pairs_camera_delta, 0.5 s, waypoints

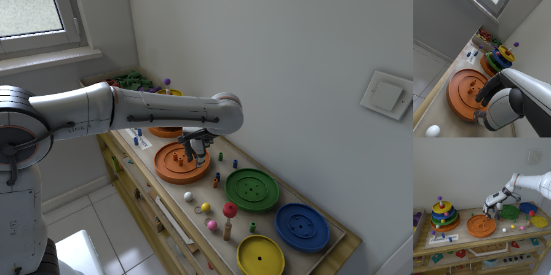R -37 74 837, -1 78 62, -45 -56 70, 20, tips 21 46 177, 33 87 178, 9 87 178, -14 57 92, -30 55 84. Base. Camera 663, 2 -79 -61

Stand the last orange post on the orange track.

position x=+68 y=+51 z=-27 rotation rx=-0.3 ry=-21.7 rz=-16.7 grip=+1 thumb thumb_x=+0 thumb_y=+0 thumb_z=+0 index index_x=+0 index_y=+0 index_z=+0 middle middle_x=+0 middle_y=+0 middle_z=+0 ring ring_x=+0 ring_y=+0 ring_z=+1 little little_x=+1 little_y=+0 little_z=+0 | base forward=+0 left=+0 turn_left=+0.0
